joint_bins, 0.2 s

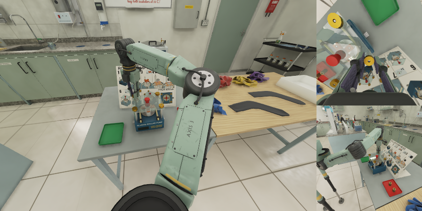R joints 41 114 -85 82 -66 98 81, 773 35 960, 0 0 -100, 60 80 0, 25. Torso joints 572. Base. Camera 240 -15 1310, 75 -13 -65, -18 -98 0

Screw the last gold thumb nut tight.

129 128 128 129 128 127 219 38 129 128 128 128
